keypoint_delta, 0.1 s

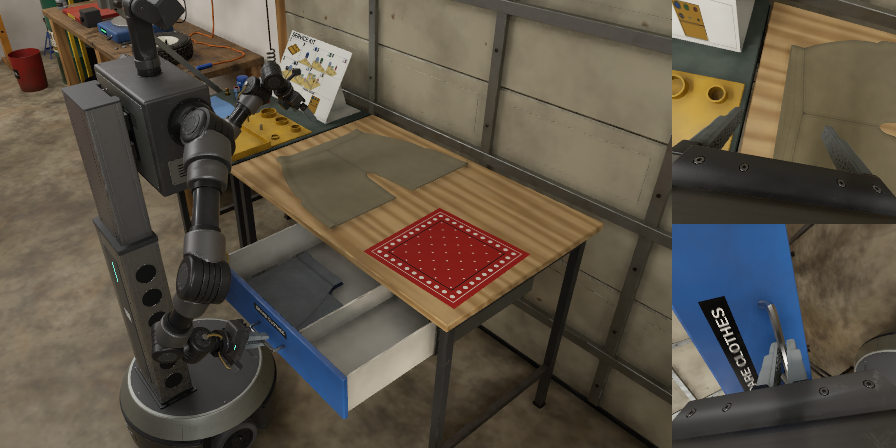R -231 1183 1181, 69 47 55, -37 88 -29, 10. L -142 916 2065, 46 82 34, 59 0 -81, 110. Base. Camera 1226, -1 56 83, 100 3 0

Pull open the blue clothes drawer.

R493499495496509496503492501 L500500500
